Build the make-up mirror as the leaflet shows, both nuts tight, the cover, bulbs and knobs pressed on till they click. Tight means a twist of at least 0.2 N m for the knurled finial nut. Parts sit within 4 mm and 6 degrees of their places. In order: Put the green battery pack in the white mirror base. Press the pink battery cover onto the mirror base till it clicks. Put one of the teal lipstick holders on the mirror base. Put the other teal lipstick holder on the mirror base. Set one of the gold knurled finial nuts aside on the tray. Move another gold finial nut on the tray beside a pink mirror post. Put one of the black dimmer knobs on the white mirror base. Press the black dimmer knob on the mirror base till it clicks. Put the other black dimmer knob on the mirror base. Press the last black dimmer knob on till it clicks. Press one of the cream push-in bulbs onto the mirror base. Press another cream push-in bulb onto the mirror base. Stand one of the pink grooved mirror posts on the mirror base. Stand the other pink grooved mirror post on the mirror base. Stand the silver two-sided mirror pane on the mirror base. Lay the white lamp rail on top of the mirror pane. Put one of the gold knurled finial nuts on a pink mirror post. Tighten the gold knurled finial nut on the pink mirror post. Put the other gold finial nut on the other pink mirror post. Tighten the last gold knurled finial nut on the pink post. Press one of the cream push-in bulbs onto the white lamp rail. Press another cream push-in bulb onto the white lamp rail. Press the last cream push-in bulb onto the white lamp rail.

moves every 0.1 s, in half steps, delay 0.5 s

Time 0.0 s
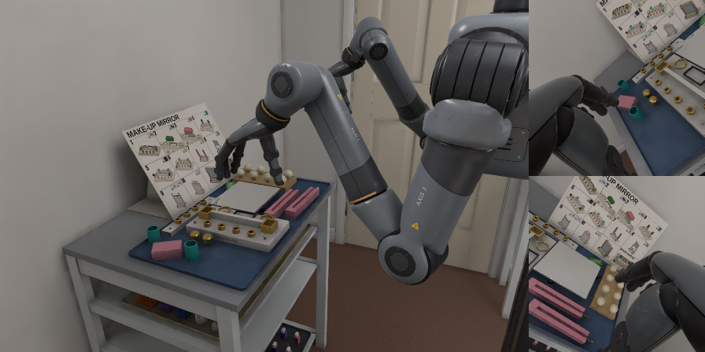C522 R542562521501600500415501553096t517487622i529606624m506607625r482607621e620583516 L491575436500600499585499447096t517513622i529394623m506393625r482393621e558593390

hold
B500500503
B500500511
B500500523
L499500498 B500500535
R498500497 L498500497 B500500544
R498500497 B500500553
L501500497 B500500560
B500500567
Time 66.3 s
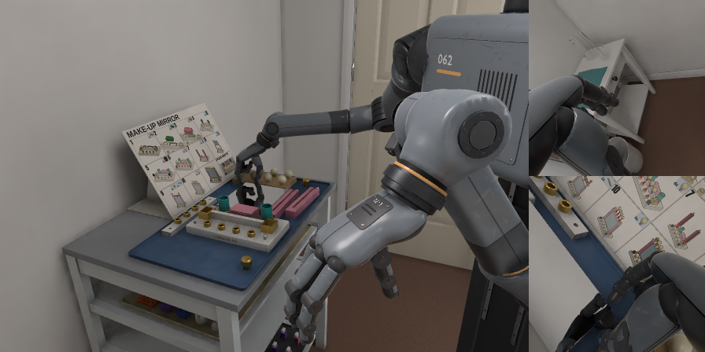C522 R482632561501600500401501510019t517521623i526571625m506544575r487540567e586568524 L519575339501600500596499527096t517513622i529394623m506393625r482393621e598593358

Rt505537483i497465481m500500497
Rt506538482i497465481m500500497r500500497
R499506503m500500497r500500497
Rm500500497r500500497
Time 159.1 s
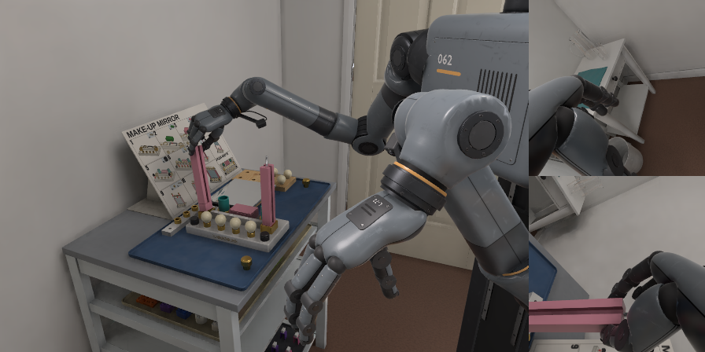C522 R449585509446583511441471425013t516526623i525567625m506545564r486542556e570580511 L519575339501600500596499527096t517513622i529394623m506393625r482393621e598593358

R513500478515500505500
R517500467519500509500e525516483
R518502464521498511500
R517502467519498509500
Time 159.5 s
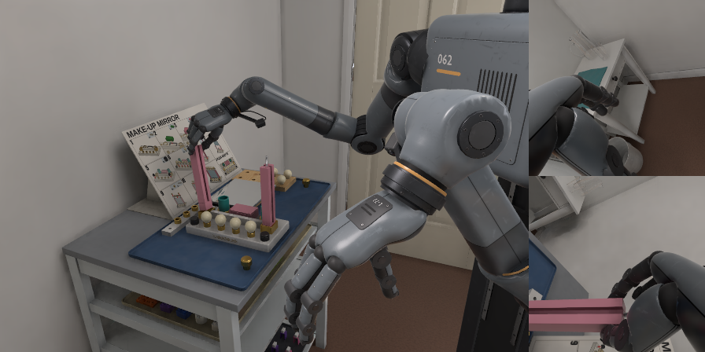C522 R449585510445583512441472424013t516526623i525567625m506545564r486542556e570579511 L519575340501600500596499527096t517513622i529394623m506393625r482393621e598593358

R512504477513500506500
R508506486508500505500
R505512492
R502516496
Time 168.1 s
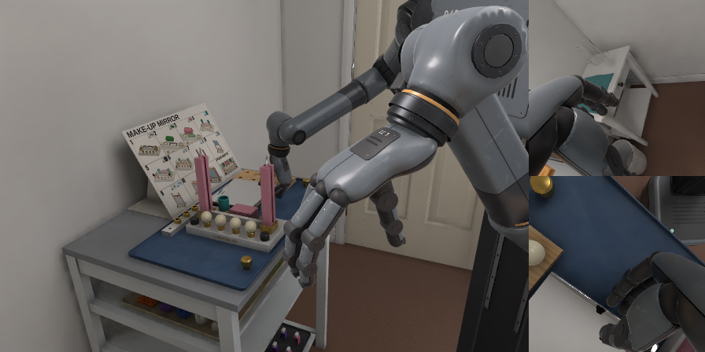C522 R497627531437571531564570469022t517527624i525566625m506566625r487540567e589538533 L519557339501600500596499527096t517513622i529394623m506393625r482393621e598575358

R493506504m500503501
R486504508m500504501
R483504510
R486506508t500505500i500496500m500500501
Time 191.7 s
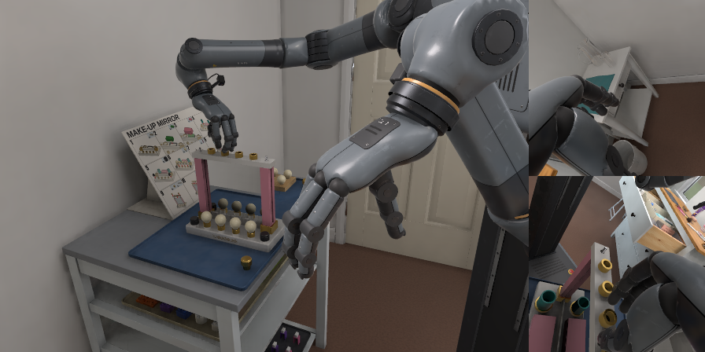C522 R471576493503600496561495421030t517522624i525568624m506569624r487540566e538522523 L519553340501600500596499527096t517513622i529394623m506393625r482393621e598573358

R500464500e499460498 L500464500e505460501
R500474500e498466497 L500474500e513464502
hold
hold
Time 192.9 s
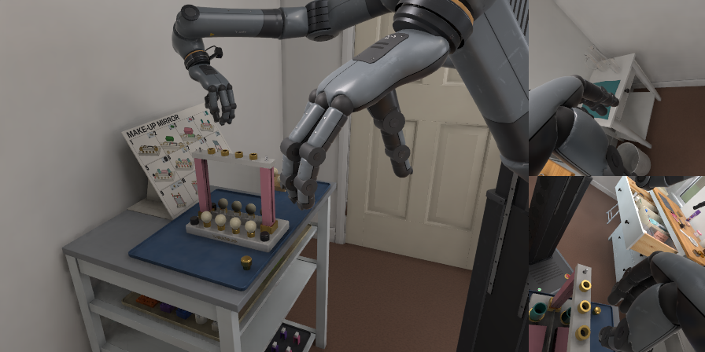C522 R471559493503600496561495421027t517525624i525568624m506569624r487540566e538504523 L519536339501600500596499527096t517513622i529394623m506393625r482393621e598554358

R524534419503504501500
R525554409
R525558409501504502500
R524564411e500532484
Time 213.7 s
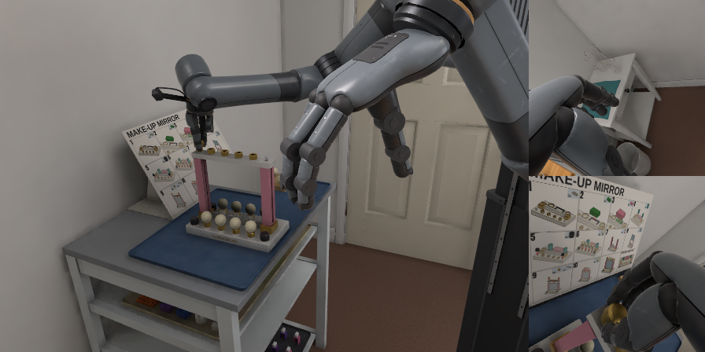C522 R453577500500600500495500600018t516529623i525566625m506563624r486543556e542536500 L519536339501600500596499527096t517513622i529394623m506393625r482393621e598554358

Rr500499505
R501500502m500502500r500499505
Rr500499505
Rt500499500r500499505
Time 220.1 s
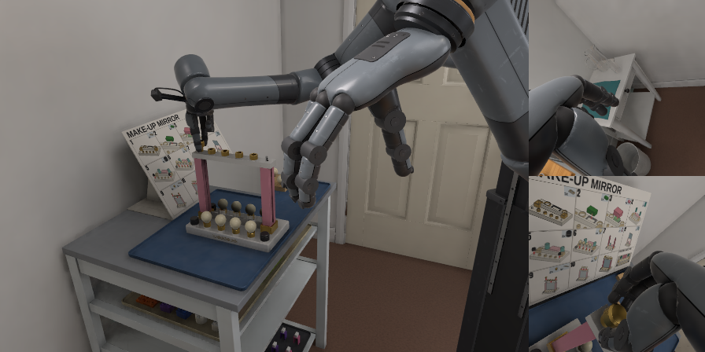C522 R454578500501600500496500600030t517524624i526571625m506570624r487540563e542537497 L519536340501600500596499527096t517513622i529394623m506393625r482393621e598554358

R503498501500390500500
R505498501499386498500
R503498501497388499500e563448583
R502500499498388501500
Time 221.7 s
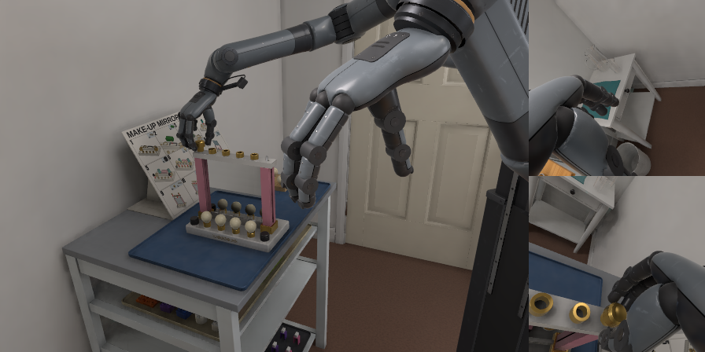C522 R454578501501600502432502427032t516523624i526571625m506570624r487540567e555507532 L519536339501600500596499527096t517513622i529394623m506393625r482393621e598554358

R500498496499454498500t500504500i500500499m500496500
R502498499502488499500t501508498i500495498m500497499r500500499
R504498502502498499500t502522492i499488496m500491496r500500497
R503498501500522500500t503523492i499486496m500491496
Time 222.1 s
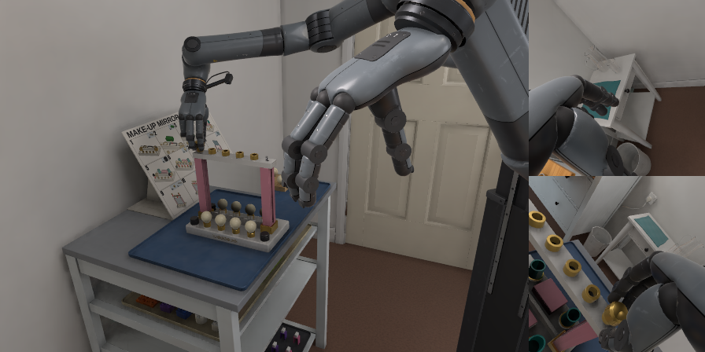C522 R454578502500600501512501401025t516526624i525567625m506568624r487540567e532510515 L519536340501600499596499527096t517513622i529394623m506393625r482393621e598554358

R500500500500566500500i499485496m500490496r500500497
R500498500500600500500t503521492r500500497
R504498500500612500500t504523491i499485495m500490496r500500497e608498585
R504498500498608501500r500500497
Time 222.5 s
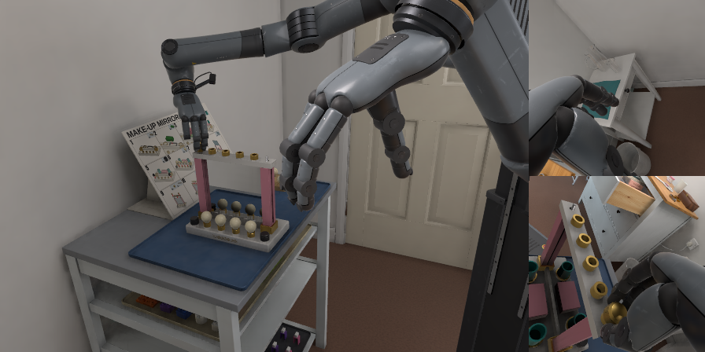C522 R454578501500600501532500405019t517529623i525566624m506564624r487540566e526509509 L519536339501600500596499528096t517513622i529394623m506393625r482393621e598554358

R502498499499596503500t504521493i499486496m500492497r500500497
R501500497499586503500t504518494i499489497m500493498
R501500495498582501500t503516495i499490497m500494498r500501498e555518514
R501500495498582501500t503514496i499491497m500496498e554560494
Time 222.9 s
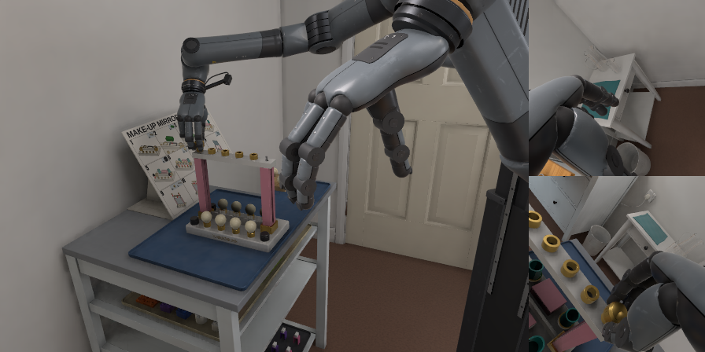C522 R454578501501600502479502402016t516531623i525564624m506563623r487540562e538512520 L519536339501600500596499527096t517513622i529394623m506393625r482393621e598554358

R502500499499586503500t502511497i499492498m500497499r500501499
R500500500501596502500t502510497i499493498r500501499
R499500498501608502500i499492498r500501499
R498500497501612502500t502512497r500501499
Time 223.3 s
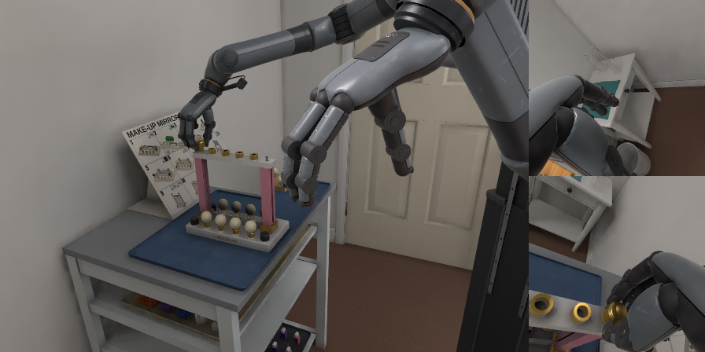C522 R454578501502600502420502440017t516530623i525565625m506563624r487540559e555507531 L519536340501600500596499527096t517513622i529394623m506393625r482393621e598554358

R498500497503614501500t503514496i499491498m500495498r500501499
R496500498503614501500t503515496
R496500498503614501500t503516495i499489497m500494498
R499498498502612499500t503515496
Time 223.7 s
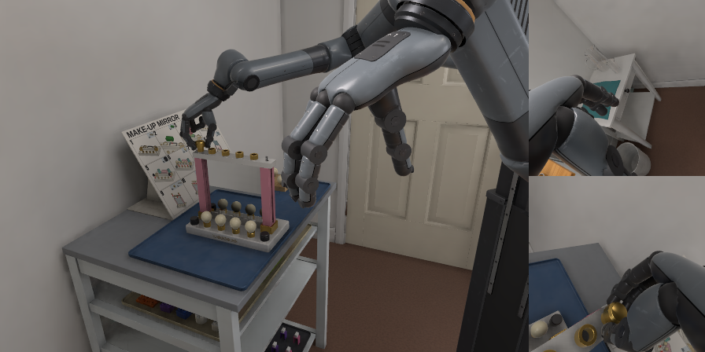C522 R454578501502600500400502505018t516530623i525565624m506563624r487542557e564520528 L519536340501600500596499527096t517513622i529394623m506393625r482393621e598554358

R499498498502604499500t502511497i499492498m500496499
R498498497502566499500t501504499i500498499m500499499
Rt500499500i500501500m500501500
Ri500502500m500502500
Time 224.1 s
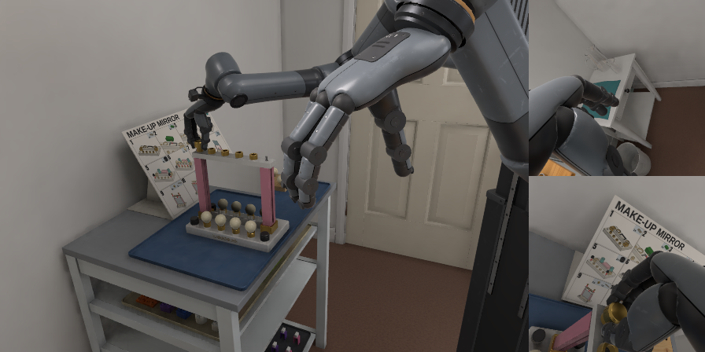C522 R454578501500600500448500585017t516530623i525564625m506563624r486543556e553538507 L519536339501600500596499527096t517513622i529394623m506393625r482393621e598554358

Rt500499500i500502500m500502500
Rt500498500i500502500m500503500
Rt500496500i500504500m500504500
Rm500503500
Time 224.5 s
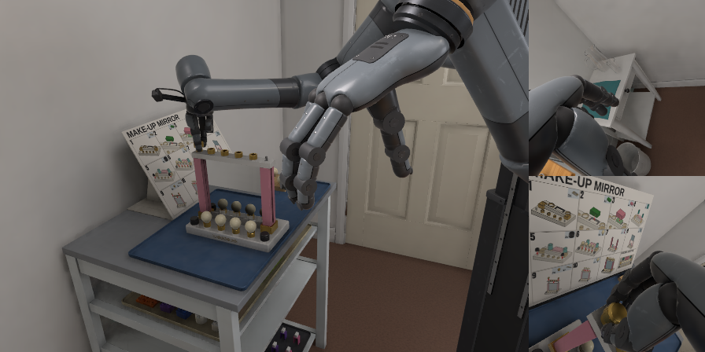C522 R453578500501600501495499600019t516528623i525565625m506564624r486543556e543539494 L519536339501600500596499527096t517513622i529394623m506393625r482393621e598554358

Ri500503500m500502500r500499503
Rt501499500m500501500r500498506
Rm500501501r500498508
Rm500501501r500499506
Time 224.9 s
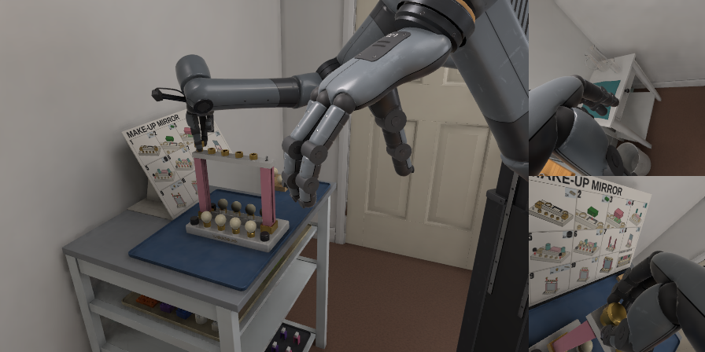C522 R454578500501600501495499600024t516527623i525567625m506566624r486543556e542539494 L519536340501600500596499527096t517513622i529394623m506393625r482393621e598554358

Rr500500504
Rt500499500m500501500
Rr500500502
R502498499500494500500
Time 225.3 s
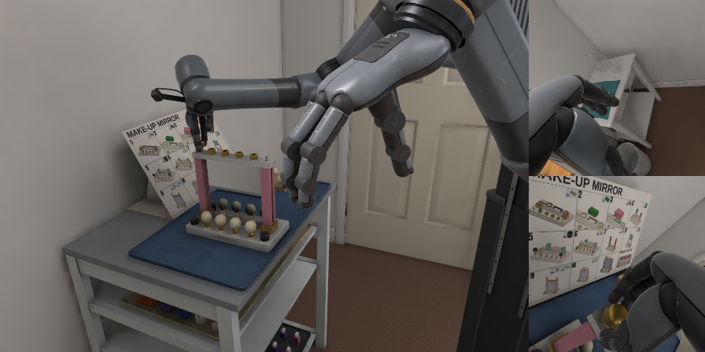C522 R453578500501600501495499600029t516524623i526571625m506569624r487541561e542539494 L519536339501600500596499527096t517513622i529394623m506393625r482393621e598554358

R503496501500454500500e534496545
R501496502498410501500
R504496502498392501500
R505498501500388500500e572468590
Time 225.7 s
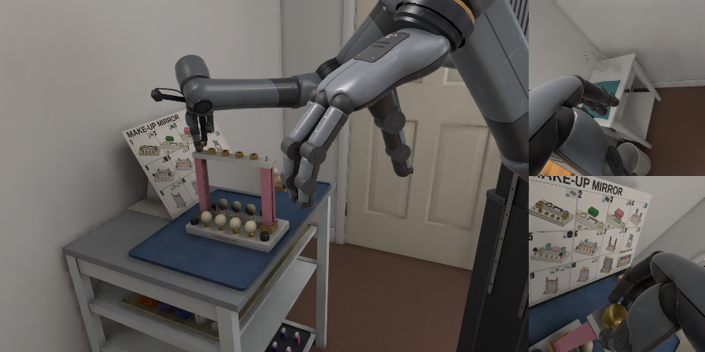C522 R453578500501600501495499600031t517524623i526571625m506570625r487541566e542539494 L519536339501600500596499527096t517513622i529394623m506393625r482393621e598554358

R503498501500388500500
R500498500498388501500
R499500498498386501500
R500498500498388501500t500499501
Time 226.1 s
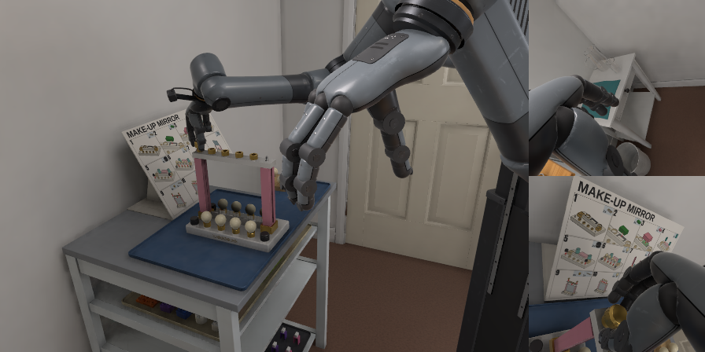C522 R454577500501600501443500582031t517523623i526571625m506571625r487540567e554537508 L519536339501600500596499527096t517513622i529394623m506393625r482393621e598554358

R502498503498400501500
R500498504498412501500
R498496504498416501500
R497496502497416499500
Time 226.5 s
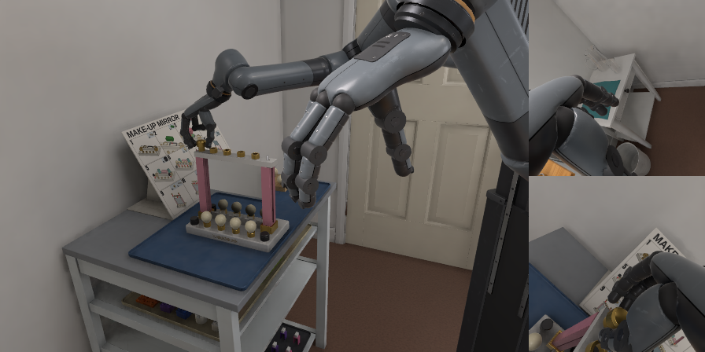C522 R454578500502600501402501521031t517524623i526571625m506571625r487540567e563529521 L519536340501600500596499527096t517513622i529394623m506393625r482393621e598554358

R497496499497414499500i500499500
R497498499497406499500
R498498501500396500500t500503500i500498500m500499500
R497500499500388500500t500507500i499494500m500495500
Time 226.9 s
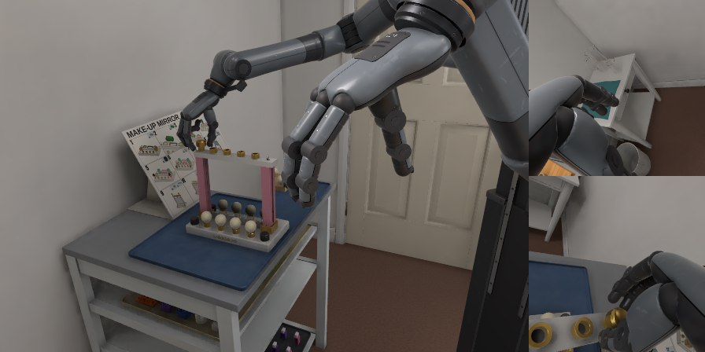C522 R455578501501600502418502443032t517522624i526571625m506571625r487540567e558511531 L519536340501600500596499527096t517513622i529394623m506393625r482393621e598554358

R498502497499388498500
R497500495499422498500i500495500m500495500
R500496496501468497500t500505498i500498499m500499499r500500499
R503498501502492499500t501511496i500494498m500496498r500500497
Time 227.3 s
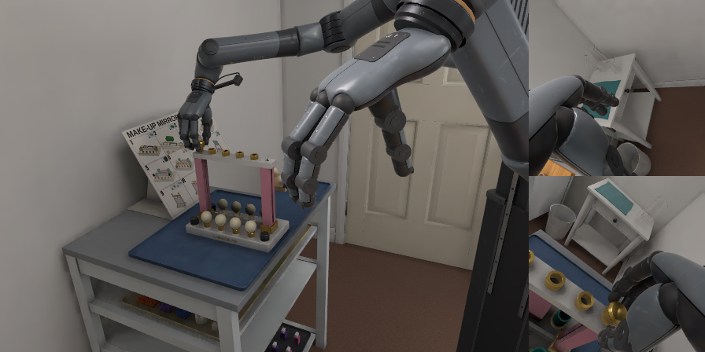C522 R454578502500600501475501403031t517523624i526570625m506571625r487540567e543512523 L519536340501600500596499527096t517513622i529394623m506393625r482393621e598554358

R504498502500500500500t501515495i499493497m500496497
R503498501500534500500t502515495i499491497m500495498r500500497
R500498500502580499500t503520493i499487496m500493497r500500497
R503496501500606500500t504523491i499485495m500491496r500500497
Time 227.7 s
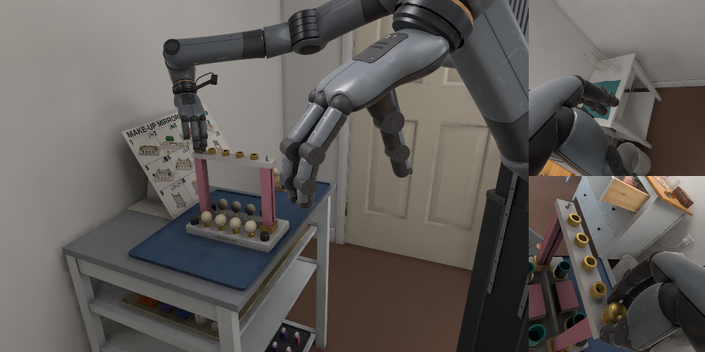C522 R453578501501600500531500405020t517529624i525566625m506565625r487540567e526510508 L519536339501600500596499528096t517513622i529394623m506393625r482393621e598554358

R504496500499612503500t504524491r500500497
R504496500499606503500i499484495m500491497r500500497e594486565
R502498499498598501500
R500498496498590501500t504522492i499486496m500492497r500501497e565508524
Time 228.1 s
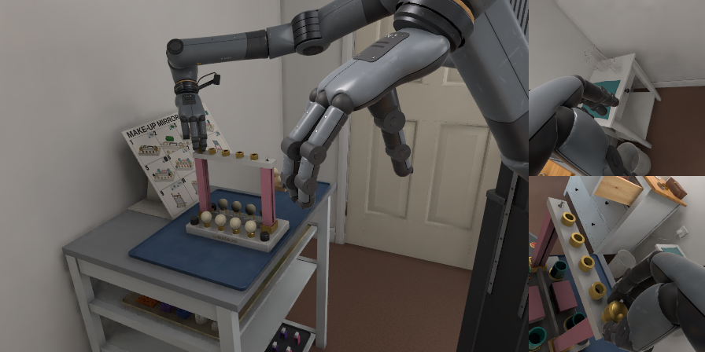C522 R454578501501600501513501401016t516532623i525566624m506564623r487541563e529511511 L519536339501600500596499527096t517513622i529394623m506393625r482393621e598554358

R500498493499586503500t504519494i499488497m500494498
R500498496499584503500t504516494i499490497m500495498e544540495
R501498497499590503500t504514496i499491498m500496499r500501499
R501498497501602502500t503512497i499492498m500497499
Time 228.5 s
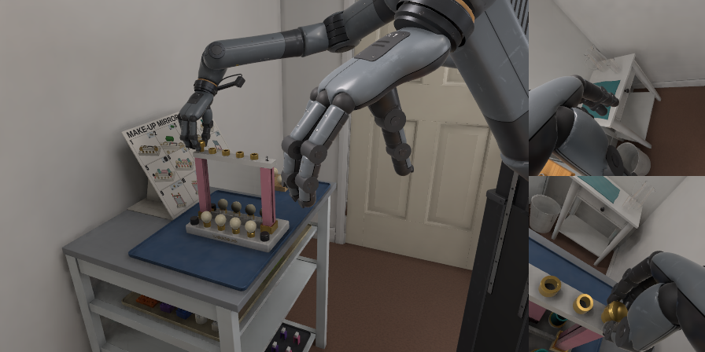C522 R455579502502600502437502422015t516532623i525565624m506563623r487541560e551512527 L519536340501600500596499527096t517513622i529394623m506393625r482393621e598554358

R498498497501610502500t502511497r500501499
R496498498501612502500t502510497m500498499
R498498497503614501500t502509498
R498498497502614499500t502508498i499493498
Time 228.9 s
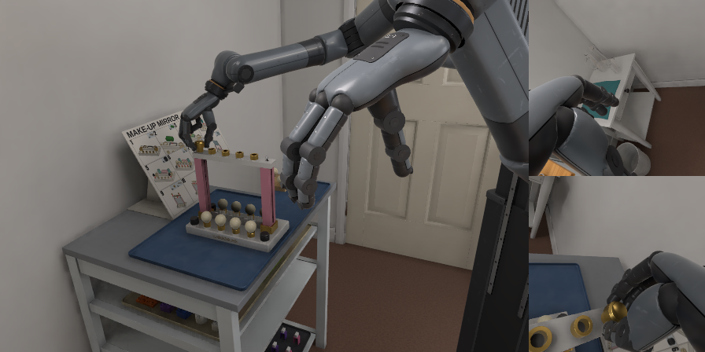C522 R454579501502600500403502477016t516532623i525566625m506563623r487542557e562516530 L519536339501600500596499527096t517513622i529394623m506393625r482393621e598554358

R496498498502614499500t502509498i499492498
R496498498502612499500i499493498e417512407
R500498496502586499500t501505499i500497499m500499500
R501496497502542499500t500501500i500501500m500500501
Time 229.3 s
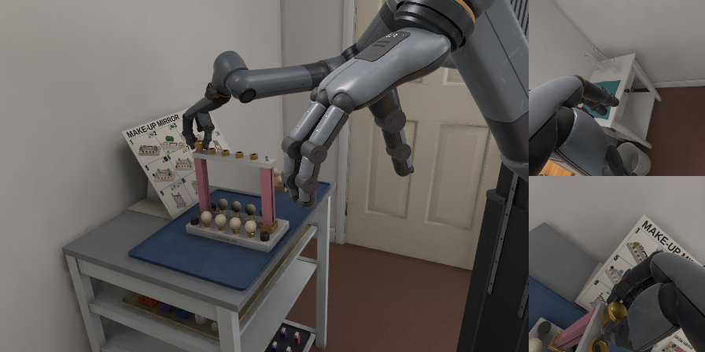C522 R454578501501600500417501556017t517531623i525566625m506563623r486543556e562532518 L519536339501600500596499527096t517513622i529394623m506393625r482393621e598554358

Rt500499500m500501500
Rt500498500i500501500m500502500
Rt500498500i500502500m500502499
Rt501497500i500503500m500503500
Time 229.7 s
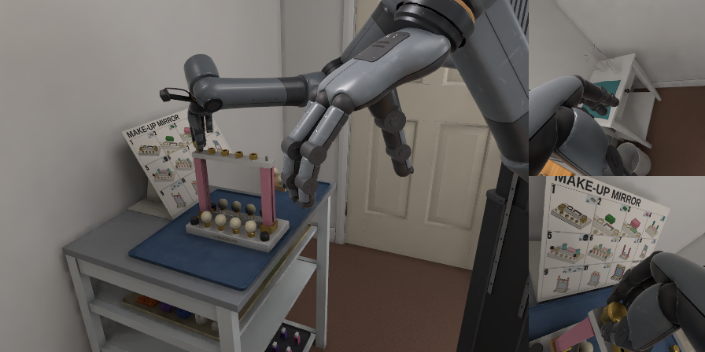C522 R453578500501600499485501599017t516530623i525565625m506563623r486543556e547540498 L519536339501600500596499528096t517513622i529394623m506393625r482393621e598554358

Rt501495500i500503500m500504500r500499504
Rm500504501r500499505
Rr500499505
Rr500499506
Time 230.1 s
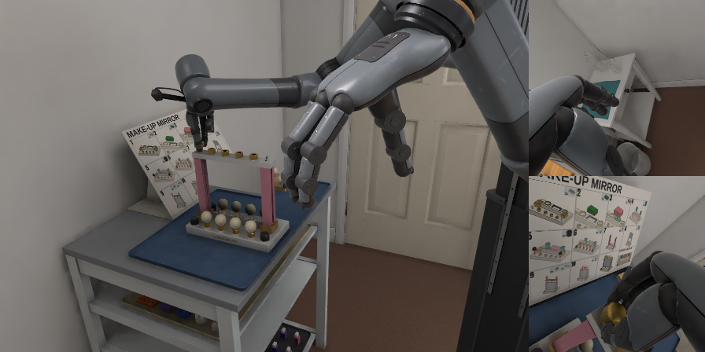C522 R454577500501600500496500600022t516528624i525567625m506565624r486543556e542539494 L519536340501600500596499527096t517513622i529394623m506393625r482393621e598554358

Rr500499505
Rm500501500r500499504
hold
Rr500500501
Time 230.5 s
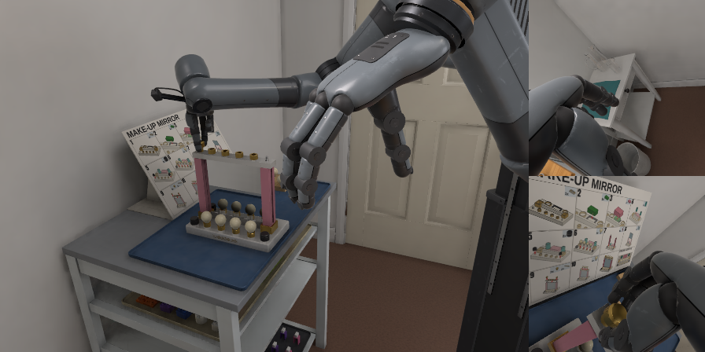C522 R453578500501600500496500600029t517524624i526570625m506569624r487542560e542539494 L519536339501600500596499527096t517513622i529394623m506393625r482393621e598554358

hold
R500500500500476500500
R500496500501430502500
R501496502501398502500e572488587
R504496502500388500500
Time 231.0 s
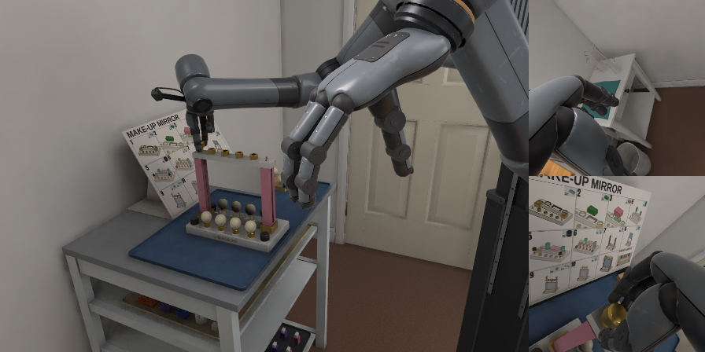C522 R454578500501600500496500600031t517523624i526570625m506571624r487540566e542539494 L519536339501600500596499527096t517513622i529394623m506393625r482393621e598554358

R504498500500388500500
R502500499498388501500e558450582
R500500500498386501500
R500498500498388501500
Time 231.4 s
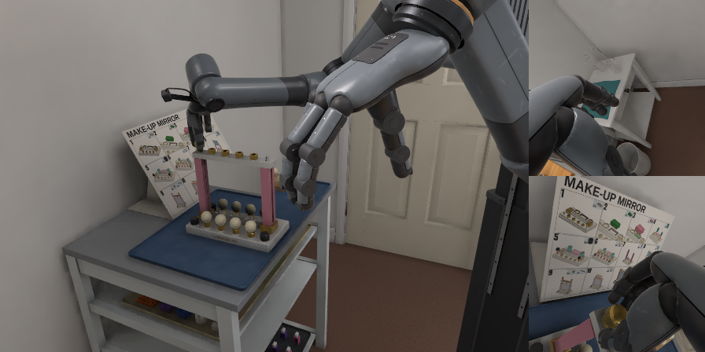C522 R453577500501600501452500588031t517523624i526570625m506571624r487540566e552538505 L519536339501600500596499527096t517513622i529394623m506393625r482393621e598554358

R501498502498396501500t499499500
R500498504498406501500
R499498505497414499500e465444519
R498496504499418498500
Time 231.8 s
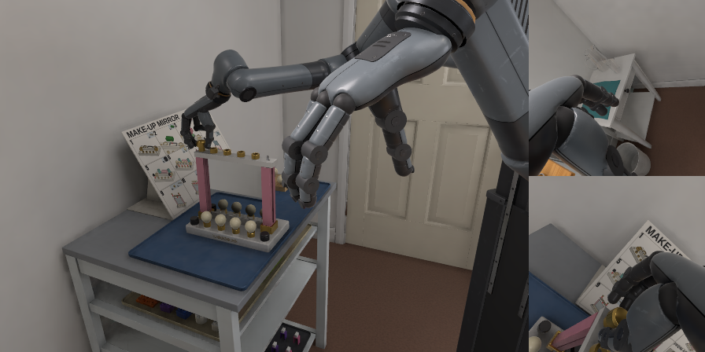C522 R454578500502600501405501532030t517524623i526570625m506571624r487540566e562532518 L519536340501600500596499527096t517513622i529394623m506393625r482393621e598554358

R496496500500416500500
R496496500498410501500
R497498499497400499500
R499498498499392498500t500504500i500496500m500497500
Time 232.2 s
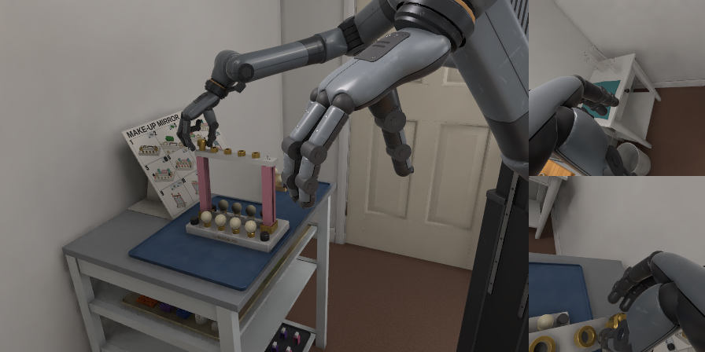C522 R455578501501600502410502457031t517523624i526570625m506571624r487540566e562515530 L519536340501600500596499527096t517513622i529394623m506393625r482393621e598554358

R498500497499388498500t500505500i499494500m500496500
R498502497499400498500m500496500
R498498497501444497500t500504500i500499500m500496500
Rt501505499i500496499m500498499
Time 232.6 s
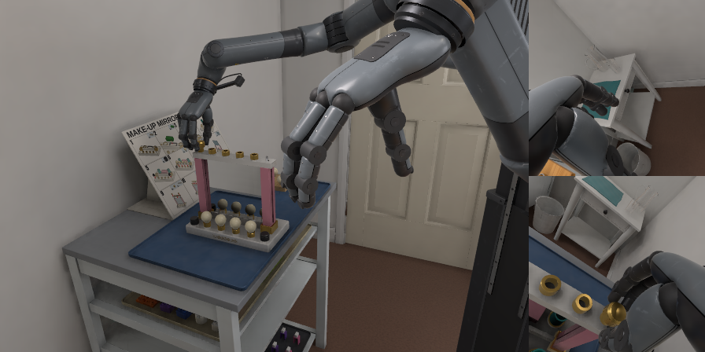C522 R454578501500600502456502410031t516523623i526571625m506571624r487540566e551512527 L519536339501600500596499527096t517513622i529394623m506393625r482393621e598554358

R504498502502498499500t502519494i499489497m500492497r500500498
R504498502500514500500t504531487i499482494m500487494r500500497
R501500502500556500500t503528488
R500498500500594500500t504526490i498481494m500491497r500500497
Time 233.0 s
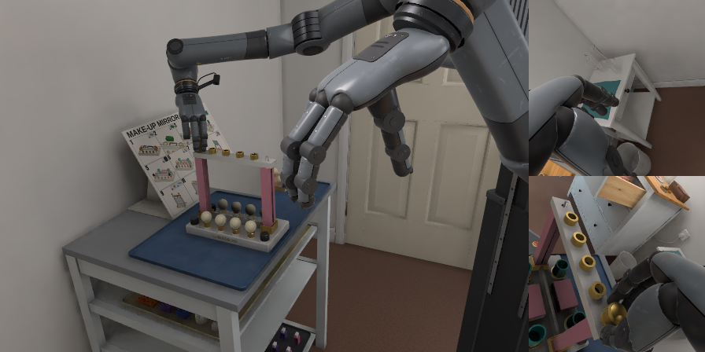C522 R453578501500600500531500405022t517528624i525566625m506566624r487540566e526510509 L519536339501600500596499528096t517513622i529394623m506393625r482393621e598554358

R504498500500610500500t505522492i499482494m500492497r500500497
R504498500498612501500t505520493i499485496m500493498e605492572
R504498500499604503500t505516495i499488497m500496499r500500497
R502500496499596503500t504510498i499491498m500498500e573500533
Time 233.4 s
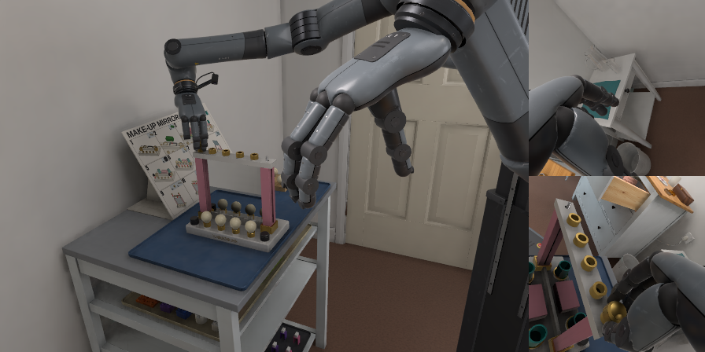C522 R454578501500600501522501402015t516532622i525566625m506561622r487540564e527511510 L519536340501600500596499528096t517513622i529394623m506393625r482393621e598554358

R500500496498590501500t504506499i499493498m500499500r500501497e561524513
R500500496499588503500t503504499i499494498m500501500
R501500497499590503500t503502500i500495499m500502501e538554482
R501500497499600503500i500496499m500503501r500501500
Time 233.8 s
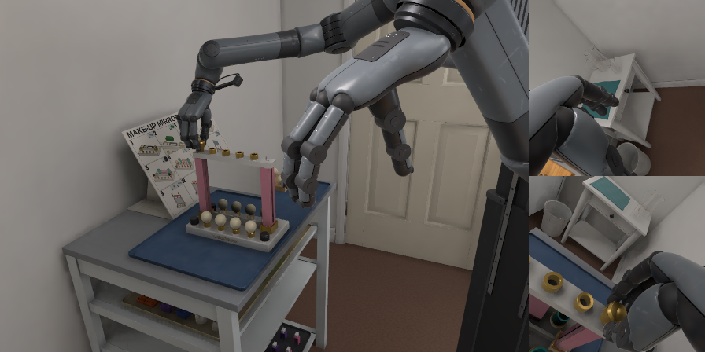C522 R454578502502600502437502423015t515532623i525565625m506561623r487540561e553511529 L519536340501600500596499527096t517513622i529394623m506393625r482393621e598554358

R499500498501610502500t502504499i500495499m500501500r500500501
R496500498501612502500t501505499
R496500498503614501500t501507499i499494499m500498500
R498500497503614501500t502508498i499493498m500498500r500501500
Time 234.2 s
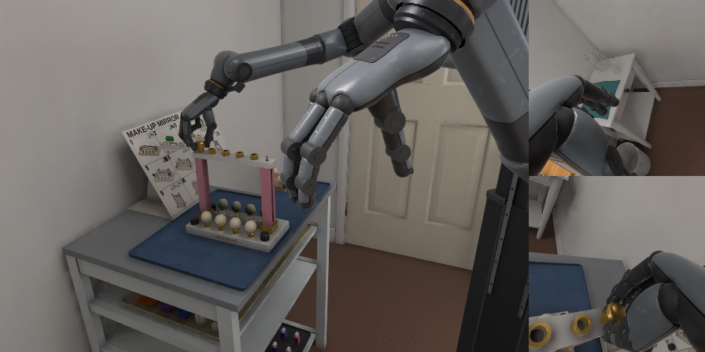C522 R454578501502600501404502471017t516530623i525565625m506562623r487541558e562515530 L519536339501600500596499527096t517513622i529394623m506393625r482393621e598554358

R498500497502612499500r500501499e428532413
R497500499502612499500t502506499i500494499
R499498498502600499500t501504499i500497499m500500499
R500498496502556499500t500501500i500499500m500501500r500500501
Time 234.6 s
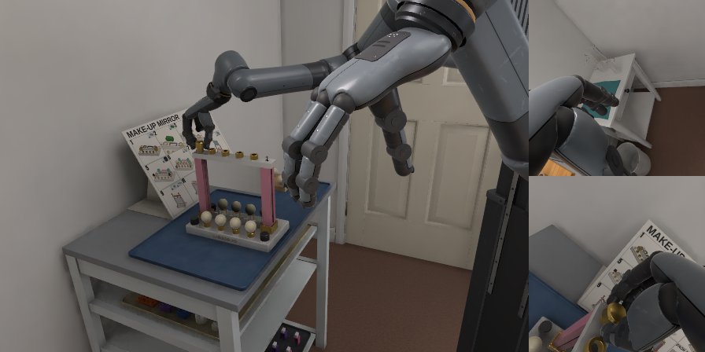C522 R454578501501600500414501551018t516529624i525565625m506563623r487542559e563532519 L519536340501600500596499527096t517513622i529394623m506393625r482393621e598554358

R501498497502518499500t500499500i500501500
Ri500501500m500502500
Rt501498500i500502500m500502500
R500500500t501497500i500503500m500503500
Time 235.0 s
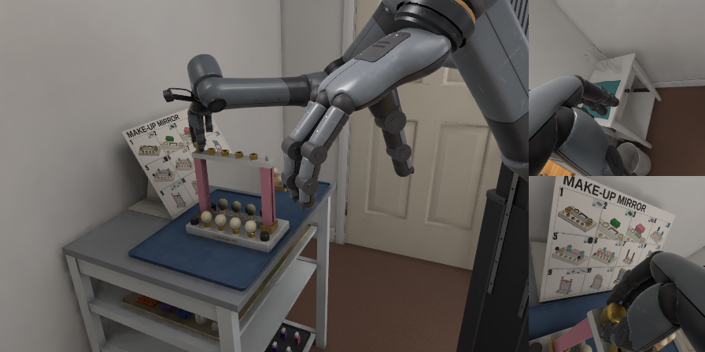C522 R454578501500600500480500598018t516529624i525564625m506562624r487542558e548540500 L519536339501600500596499527096t517513622i529394623m506393625r482393621e598554358

Rt500495500i501506500m500505501r500499502
Rt500496500i500504500m500505501r500499504
Rr500498506
Ri500500499
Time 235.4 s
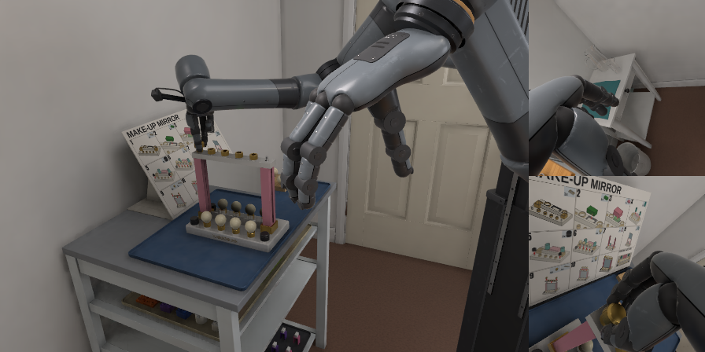C522 R454578500501600500496500600021t516528624i525566625m506564624r487542559e543540493 L519536339501600500596499527096t517513622i529394623m506393625r482393621e598554358

Rm500501500r500499504
hold
Rt501500500
hold
